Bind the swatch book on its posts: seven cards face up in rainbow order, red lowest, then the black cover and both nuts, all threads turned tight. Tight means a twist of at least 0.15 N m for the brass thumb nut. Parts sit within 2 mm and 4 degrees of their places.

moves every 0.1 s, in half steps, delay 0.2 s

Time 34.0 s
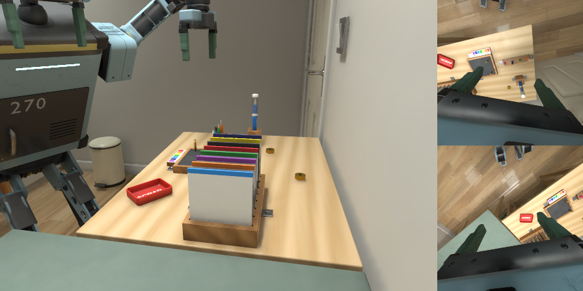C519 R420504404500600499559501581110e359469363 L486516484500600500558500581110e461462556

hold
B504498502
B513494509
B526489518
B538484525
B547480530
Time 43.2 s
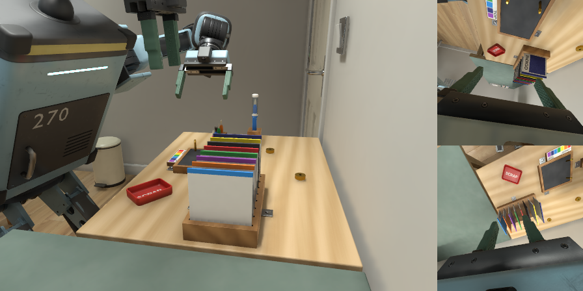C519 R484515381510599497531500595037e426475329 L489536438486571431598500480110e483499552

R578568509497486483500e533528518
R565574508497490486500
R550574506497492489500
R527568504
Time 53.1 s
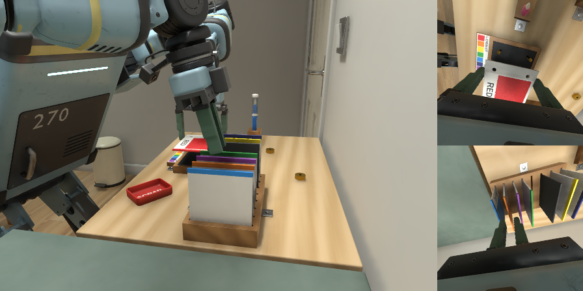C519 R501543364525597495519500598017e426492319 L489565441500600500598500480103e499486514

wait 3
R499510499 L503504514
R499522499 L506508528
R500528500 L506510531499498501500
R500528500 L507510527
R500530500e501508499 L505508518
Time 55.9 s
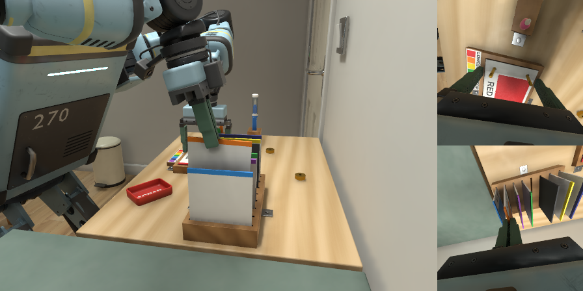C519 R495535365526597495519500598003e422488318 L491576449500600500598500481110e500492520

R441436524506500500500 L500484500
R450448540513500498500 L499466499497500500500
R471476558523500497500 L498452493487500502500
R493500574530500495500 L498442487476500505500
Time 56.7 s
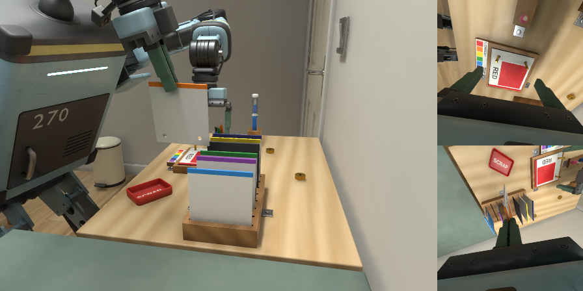C519 R482523387531593522519472594002e417485316 L490560445496597477598500481110e494491534

R505512578534500494500e521530504 L497446483465502508500
R505510578534500494500e518530501 L498446484465500508500
R504510573534498494500e518528504 L498448484466500506500
R504508568531500494500e518530504 L496448485468500505500
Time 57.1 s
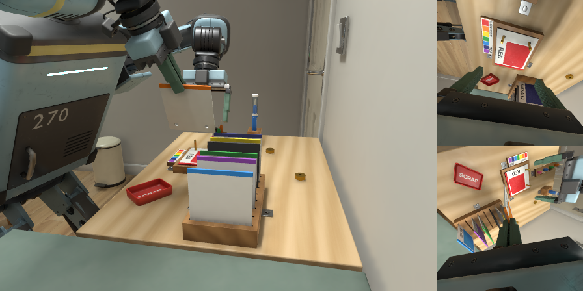C519 R483525403535584542517451585002e422491317 L489549442491589454598500481110e488495545

R502506555524500495500e518526507 L497456486472500506500
R502506544518500495500e514520505 L498466490477500506500
R502504530514500497500e509514503 L498476493483500503500
R502502518510500498500 L499484496490500502500
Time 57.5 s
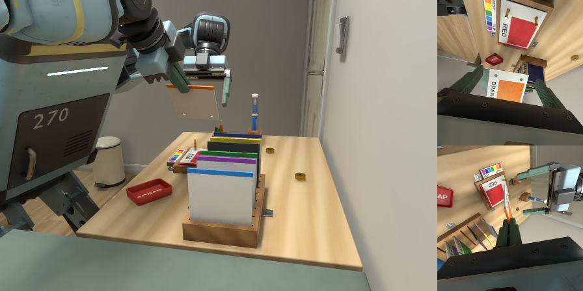C519 R484527418538571559514432572002e425496318 L488538438488574434598500481110e484499551

R502500510
L500498500499500501500
R500500500
hold
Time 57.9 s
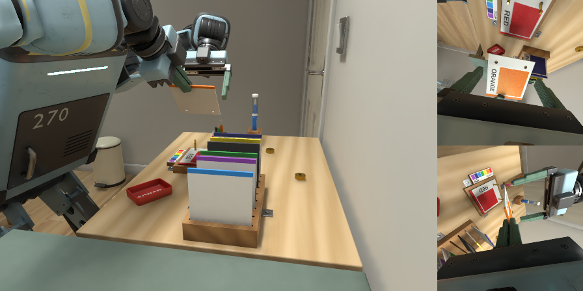C519 R484527420539568562514429569002e427497318 L488536438487571431598500481110e483500552

hold
hold
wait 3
L499510499501500501500
L499522496503498503500
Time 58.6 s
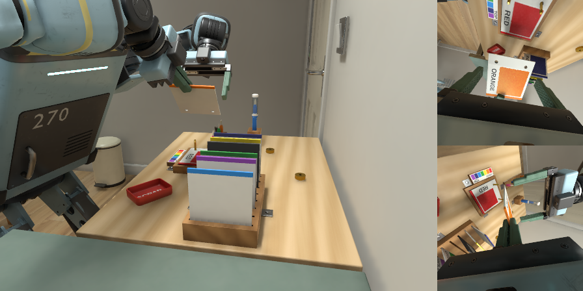C519 R484527420539568562514429569002e426497318 L488536438487571431598500481110e483500552

L497526492
L496524487500498503500
L496518487
L498512490
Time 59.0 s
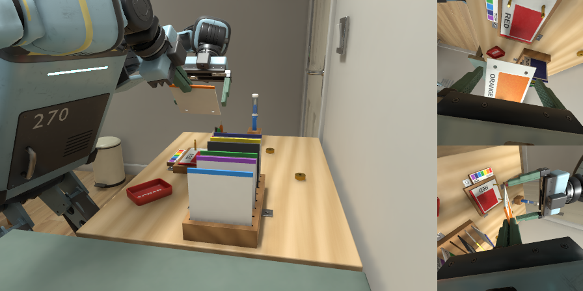C519 R484527420539568562514429569002e426497318 L487541436486571431598503483110e484501551

L500508494
hold
L500500500
L500498500500500500487
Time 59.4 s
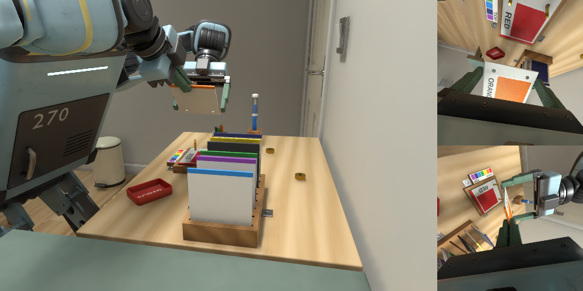C519 R484527420539568562514429569002e426497318 L487543435486571431598503483110e486501549

hold
L500500500
hold
R500500500500500500515
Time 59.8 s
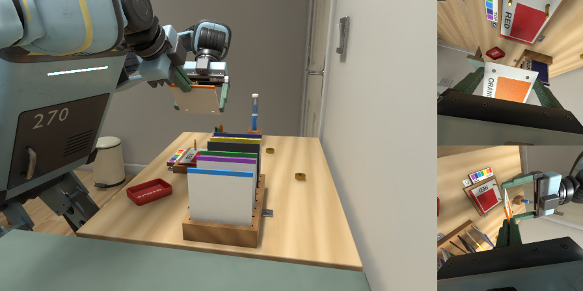C519 R484527420539568562514429569002e426497318 L487543435486571431598503483104e486501549

hold
L500500500500500500490
hold
R500498497 L499502501
R498490487 L502510510501500499500
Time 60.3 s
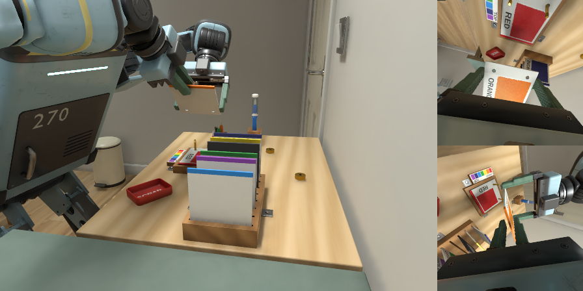C519 R484527420539568562514429569017e426497318 L487543435486571431598503483103e486501549

R500482477497500500500 L503522520504500499500
R512494470486500503500 L503532523514500497500
R526512467475500506500 L503538517524500495500
R533526468469500506500 L503538511531502494500e522470466
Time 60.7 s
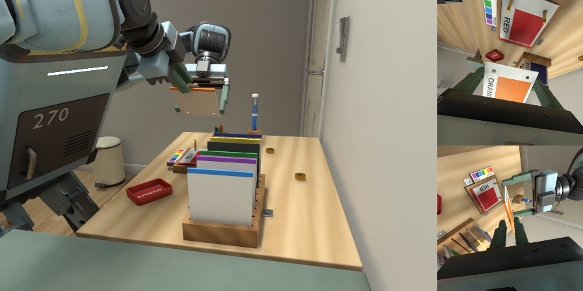C519 R485525417539570560514431571017e425496318 L488546438487573433598502483103e485502551

R536534468466500506500 L504536510535502492500
R536536468463500506500 L503532508537500491500
R538534470463500506500 L502532507535500492500
R539532471463500506500e529472545 L503532508535502492500
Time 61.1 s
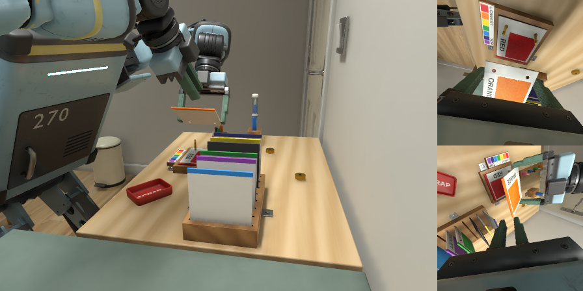C519 R493532409534586539517454587017e430492324 L488555441491589456598501482103e490495541

R539532468463500506500 L504532510535502492500
R536532468466500506500 L503528508534500494500
R535530473468500505500 L502526507531500494500
R529524476470500505500 L502524507528502494500e515478442
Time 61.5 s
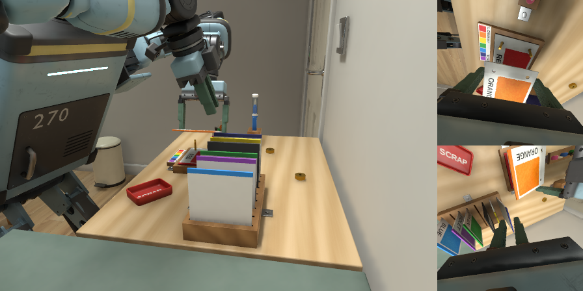C519 R500538403530594517518477595017e437487334 L489561442495597478598500482103e496490528

R524518481476500505500 L502518507521502495500
R515512487484500502500 L500512503514500497500
R510508493490500502500 L499508501510500498500
R504504496
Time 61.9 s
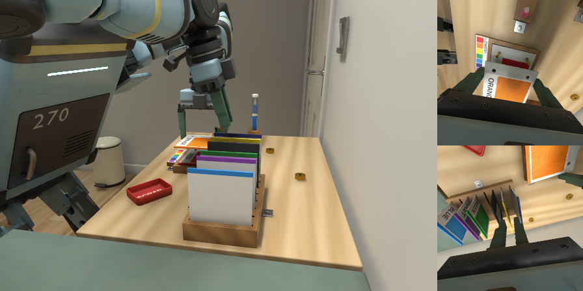C519 R506543398526597498519497598017e441486341 L490566444499600497598500481103e499487518

R501502499
hold
L500500500
hold
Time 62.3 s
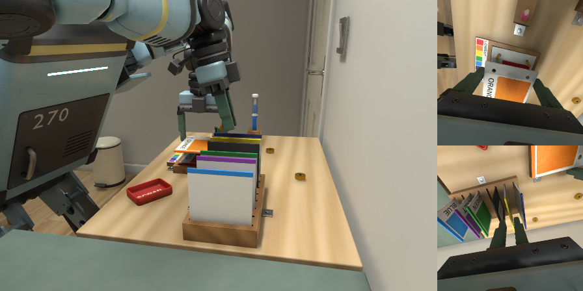C519 R507544397525597495519500598017e442486342 L489567444500600500598500481103e499486516

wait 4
R500514500 L503500511
R501528501500502500500 L505502521500502500500
R501534501 L506504523
R501534501 L505504518
R500530500 L502506513
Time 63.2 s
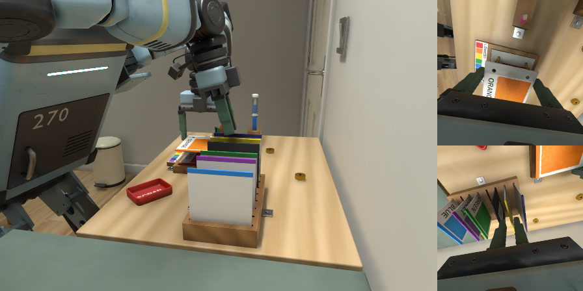C519 R507548397525597495520500598017e443489342 L490567447500600500598500480103e498487520

R500524500 L500508506
R499512499 L501510501
L500514500
R500500500 L500514500
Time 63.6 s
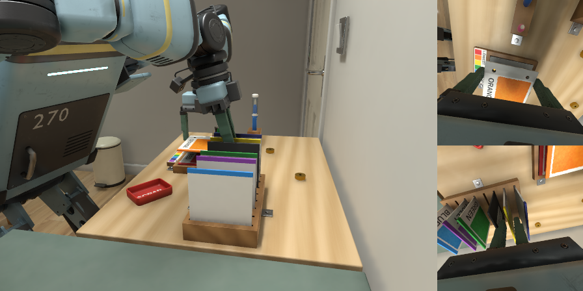C519 R507554397525597495520500598017e443491342 L491568449500600500598500480103e498489522

L500512500
hold
hold
hold
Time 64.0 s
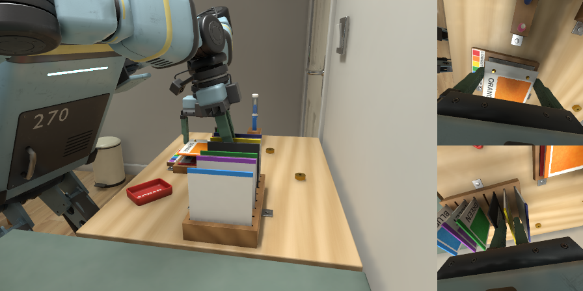C519 R507554397525597495520500598017e443491342 L491571449500600500598500480103e499490521

R500500500500500500483 L500508500e500496494
L500516500
L500518500
R500496500 L500516500
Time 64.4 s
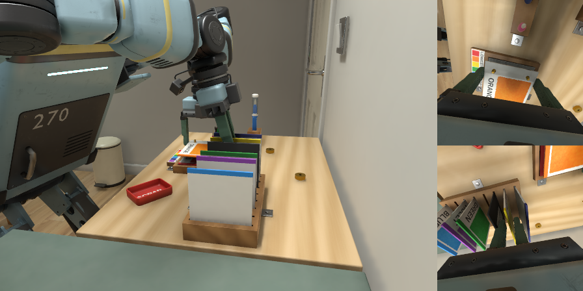C519 R507554397525597495520500598005e443491342 L491573449500600500598500480103e499490521

R500484500 L500512500
R500470500 L500508500
R497450500e490470502
R493432502 L500500500499500499510
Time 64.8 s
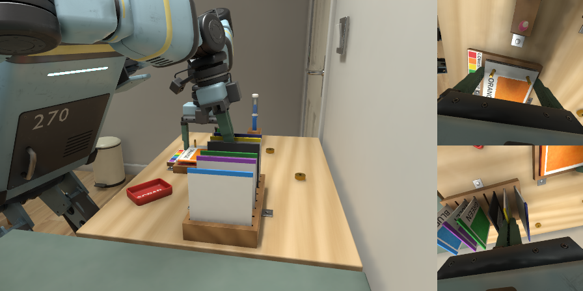C519 R507551397525597495520500598002e443490342 L491576449500600500598500480103e499491520

R476422505
R456424508
R444426509 L500500500
R438430512 L500498500
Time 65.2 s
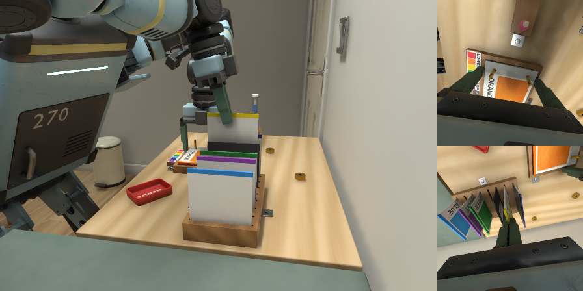C519 R502534398526597495520500598002e439481341 L491576449500600500598500480110e499491520

R438438518506500500500e466460486 L500484500
R444448521513500498500 L500466497497500500500
R464474526523500497500 L498452493487500502500
R483500529530500495500 L498442487476500505500
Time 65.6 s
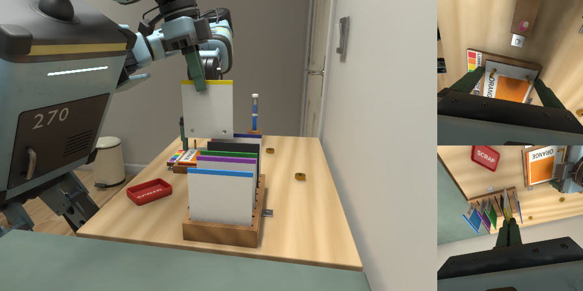C519 R490522401526596498520497598002e432473338 L491573449500600499598500480110e498490522

R495514528532500495500 L497442483469500506500
R498514531534500494500 L495446482465500508500e473508560
R496514530534500494500 L495448482465500508500
R495514528534500494500 L497446483465500508500
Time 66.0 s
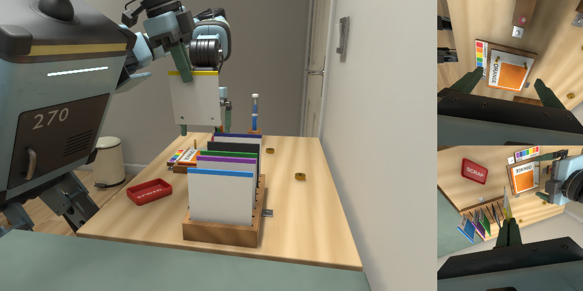C519 R486522408531593522519471594002e430479330 L490560445496597477598499480110e493491534

R495514528532500492500 L497446483465500508500
R495512528532500492500 L497446483465500508500
R496510527532500492500e488536472 L497448483465500508500
R496508524530500495500 L497450483466500506500
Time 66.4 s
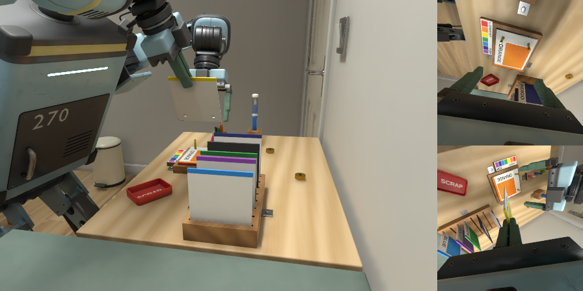C519 R485525414535584541517451585002e428489323 L489549442491589455598500480110e488495545

R496508521525498497500 L497456486472500506500
R499506516520500497500 L498466490479500505500
R499504510514500497500 L501476493484500502500
R497502506508500497500 L499484496490500502500
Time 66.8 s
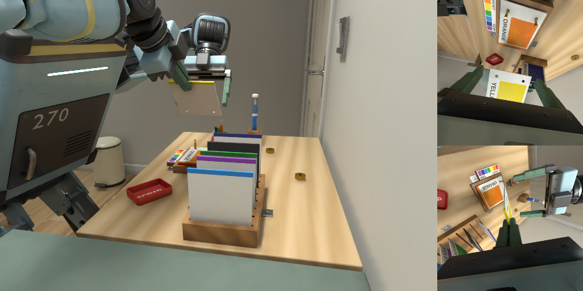C519 R485527419538571559515432572002e427496319 L488538439487574434598500481110e484499551

hold
L500498500499500501500
R501502501
hold
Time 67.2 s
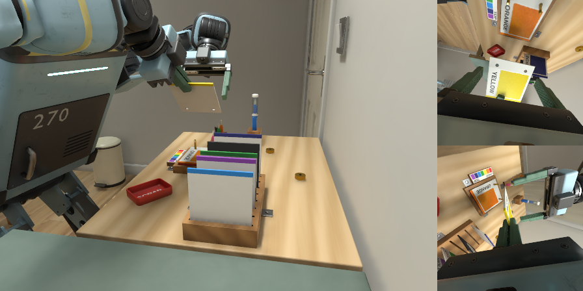C519 R484527420539568562514429569002e426497318 L488536438487571431598499481110e483500552

R500500500 L500502500
hold
hold
hold
hold
